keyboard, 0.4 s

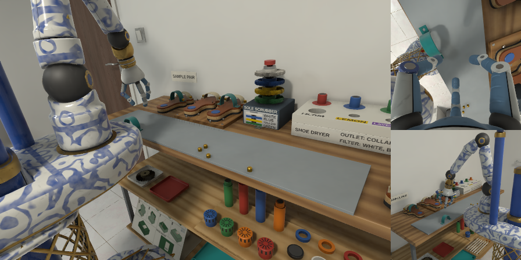R -247 243 916, 9 98 19, 100 -9 0, 59, tips 0 -37 146, 32 19 146, -32 18 146. Base. Camera 370, -4 40 92, 99 10 0

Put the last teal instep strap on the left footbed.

> a59 f31 s9 i1 e6 l1
